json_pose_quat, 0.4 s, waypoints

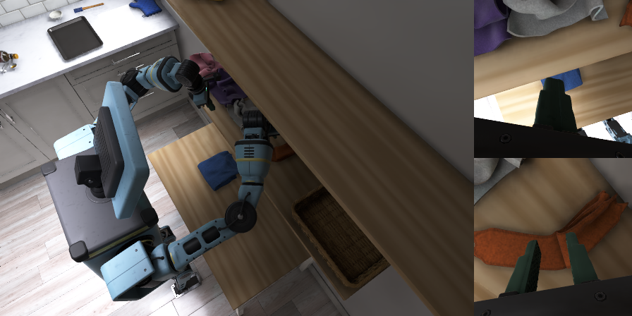R 610 -49 1249, 43 10 -90, 78 -54 31, 30. L 492 191 1256, 30 -16 -94, -49 -87 -1, 0. Base. Camera 158 -553 2236, 26 43 -87, 85 -53 -1
{"right": {"position": [0.610, -0.049, 1.249], "rotation": [0.062, 0.850, 0.476, 0.218], "gripper": 0.030}, "left": {"position": [0.492, 0.191, 1.256], "rotation": [0.039, 0.953, -0.251, 0.165], "gripper": 0.000}, "base": [0.000, 0.000, 0.000]}

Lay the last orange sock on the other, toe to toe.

{"right": {"position": [0.542, 0.012, 1.210], "rotation": [0.022, 0.941, 0.320, 0.104], "gripper": 0.033}, "left": {"position": [0.492, 0.192, 1.255]}}
